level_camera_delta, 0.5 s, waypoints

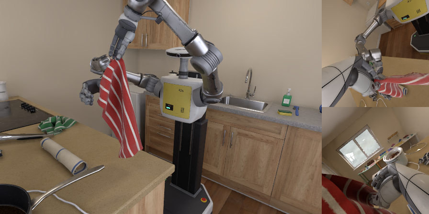R -236 175 703, 43 31 -85, -89 0 -45, 24, tips 15 30 134, 25 70 136, 7 70 135, -11 72 131. L -161 28 743, -34 89 -30, 36 -17 -92, 0, tips 18 -45 133, 25 -60 135, 6 -59 134, -11 -56 132. Base. Camera 1400, 1 28 96, 100 -4 0

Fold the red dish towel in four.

R503500501500500500489t501505500i500494500m500495500r500494500 L500500500t500491496i498508497m500502499r500500500 B500500500
